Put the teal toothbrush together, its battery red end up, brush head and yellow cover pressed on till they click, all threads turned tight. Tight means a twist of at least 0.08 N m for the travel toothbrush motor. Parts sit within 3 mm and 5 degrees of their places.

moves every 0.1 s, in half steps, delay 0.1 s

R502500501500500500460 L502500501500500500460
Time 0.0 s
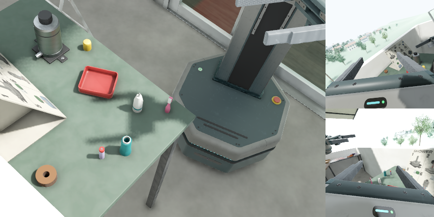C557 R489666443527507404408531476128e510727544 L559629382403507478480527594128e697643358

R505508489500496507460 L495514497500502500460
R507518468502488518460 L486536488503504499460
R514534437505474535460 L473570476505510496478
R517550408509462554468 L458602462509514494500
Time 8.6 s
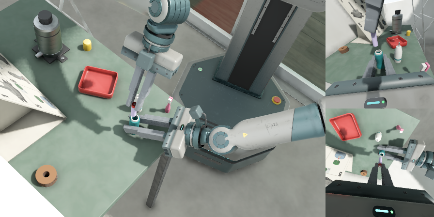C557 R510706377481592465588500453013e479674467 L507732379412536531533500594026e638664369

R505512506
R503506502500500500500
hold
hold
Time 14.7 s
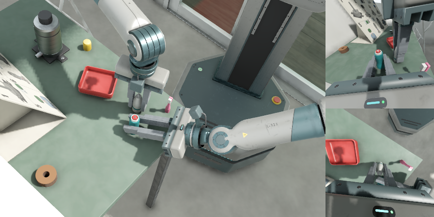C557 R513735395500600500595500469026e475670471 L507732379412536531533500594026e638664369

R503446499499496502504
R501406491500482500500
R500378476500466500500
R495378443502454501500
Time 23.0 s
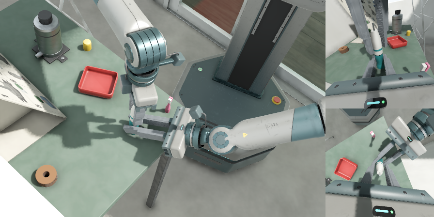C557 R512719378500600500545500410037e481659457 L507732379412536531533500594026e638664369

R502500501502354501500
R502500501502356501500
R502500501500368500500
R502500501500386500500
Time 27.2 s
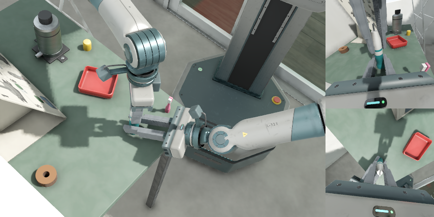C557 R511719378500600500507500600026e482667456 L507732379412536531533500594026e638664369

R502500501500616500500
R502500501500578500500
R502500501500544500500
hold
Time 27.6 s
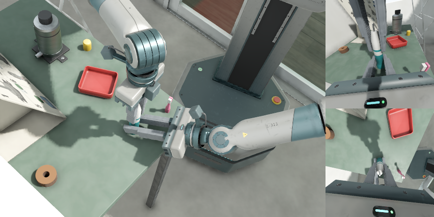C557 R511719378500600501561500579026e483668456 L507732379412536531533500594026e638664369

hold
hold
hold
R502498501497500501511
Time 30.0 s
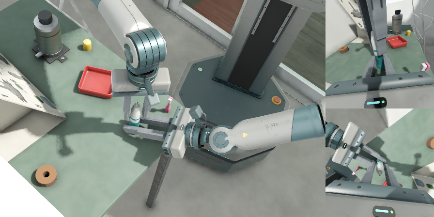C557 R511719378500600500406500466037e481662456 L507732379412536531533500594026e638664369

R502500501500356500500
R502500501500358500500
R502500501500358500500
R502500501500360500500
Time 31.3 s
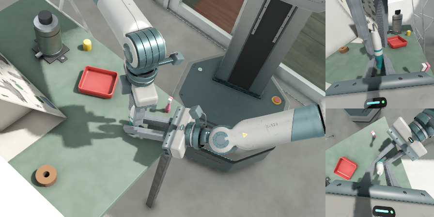C557 R511719378500600500528500404037e481659457 L507732379412536531533500594026e638664369

hold
hold
hold
R502500501499504502493
R502500501500530500504
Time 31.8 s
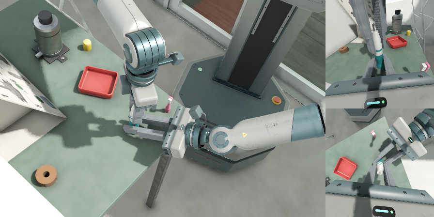C557 R511719378500600500528500404026e481659457 L507732379412536531533500594026e638664369

R502500501500560500500
R502500501500594500500
R502500501500618500500
R502500501500630500500
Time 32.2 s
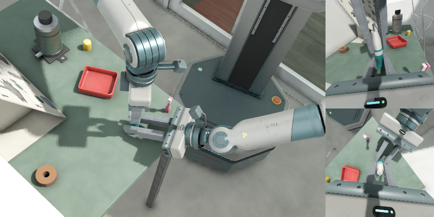C557 R511719378500600500485500401026e481660456 L506732379412536531533500594026e638664369

R502500501500636500500
R503500502500638500500
R503500502500640500500
R503500502500640500500e502502497
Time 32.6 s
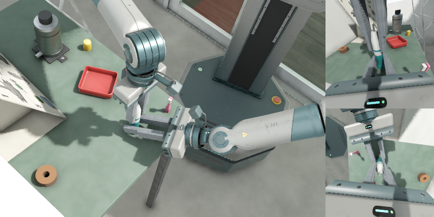C557 R511719378500600500421500438026e481662456 L507732379412536531533500594026e638664369

R502500501500640500500
R502500501500640500500
R502500501500638500500
R502500501500628500500
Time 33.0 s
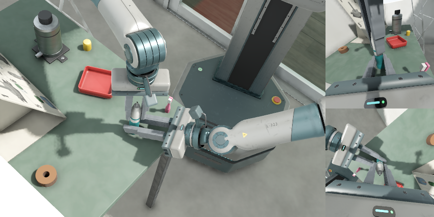C557 R511719378500600500400500510027e481662456 L507732379412536532534500594026e638664369

R502500501499610502500
R502500501499576502500
hold
hold
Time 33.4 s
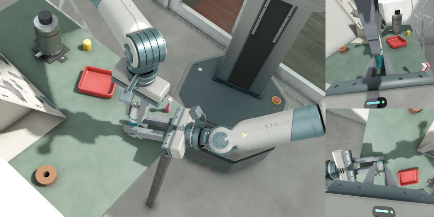C557 R511719378500600500416500555026e481663456 L507732379412536532534500594026e638664369

hold
R502500501500504500500
hold
hold
R503500502500502500516
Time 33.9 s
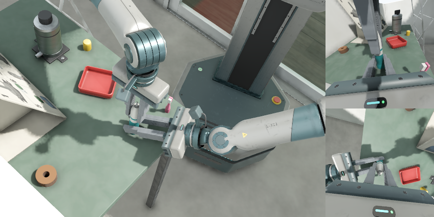C557 R511719378500600500418500557026e481663456 L507732379412536532534500594026e638664369

hold
hold
hold
R502498501
R502478501
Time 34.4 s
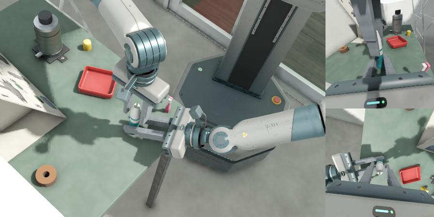C557 R511719378500600500418500558042e481664456 L507732379412536531533500594026e638664369

R502454501500494500500
R502428504496470502500
R503410507495440504500
R503408514493408507500e486438513
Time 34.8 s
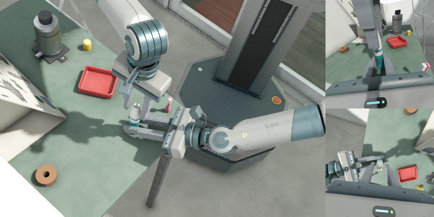C557 R511710378499600499411500546042e481659456 L507732379412536531533500594026e638664369

R505414525492386509500e480428525
R506436541492372512500
R509460554493366514500
R509486562494364515500
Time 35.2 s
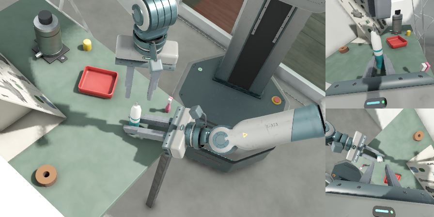C557 R512698383496600492402495482042e477650462 L507732379412536531533500594026e638664369

R512506564495364518500
R517520560495366521500
R524526557496366524500e481506552
R533530552499366526500e484506545
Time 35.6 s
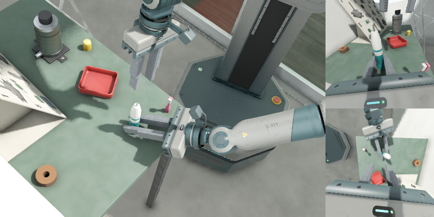C557 R514700393493599485441484421042e473651472 L507732379412536531533500594026e638664369

R541532543500366529500e491508530
R552532534500366532500e495508514
R559532524500366532500e499508502
R566532517501368534500e506508487
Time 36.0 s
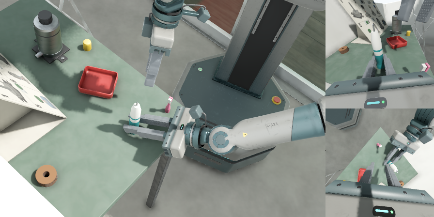C557 R521705398491597478514479403042e471652476 L506732379412536531533500594026e638664369

R569530509501370537500e511506474
R571532503501374537500
R569538502503382538500
R556538500502404533500
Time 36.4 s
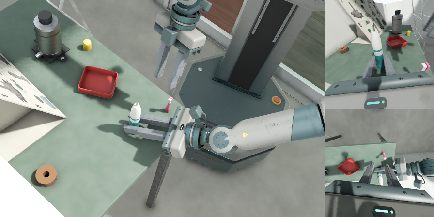C557 R532710399489595471576489436042e473653471 L507732379412536531533500594026e638664369

R540536498502426526500
R524530500501454516500
R513524499502474508500
R507516500
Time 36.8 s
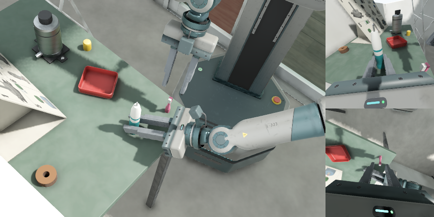C557 R537715399488594468594500465042e475655468 L507732379412536531533500594026e638664369

hold
R502504501
hold
hold
hold
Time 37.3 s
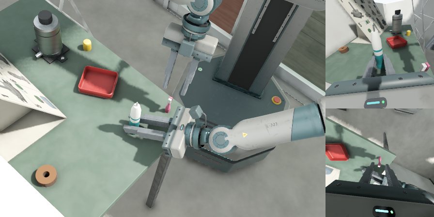C557 R537717399489594468594500466042e475656468 L507732379412536531533500594026e638664369

hold
R499524497
R497548493
R495574489
R495588487
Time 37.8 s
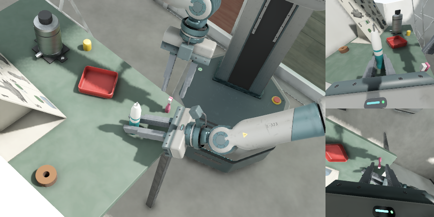C557 R536722398489594468594500466042e475659468 L507732379412536531533500594026e638664369

R495588489
R497578491
R499554494
hold
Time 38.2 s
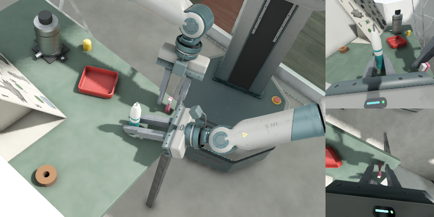C557 R535735396489594468594500466042e476666469 L507732379412536531533500594026e638664369

hold
hold
hold
hold
R502500501500500500460
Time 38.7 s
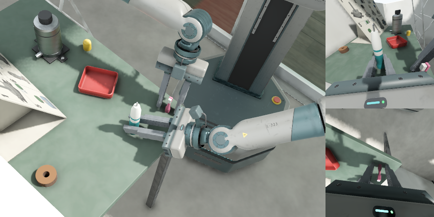C557 R535736396488594468594500466042e476667469 L507732379412536531533500594026e638664369

R502500501500500500460
R502500501499500502478
hold
R500488500
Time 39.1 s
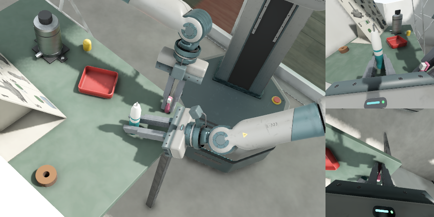C557 R535736396488594468594500466014e476667469 L507732379412536531533500594026e638664369

R498464499500500500500
R487428491
R471396478500504500500
R452374464500506500500
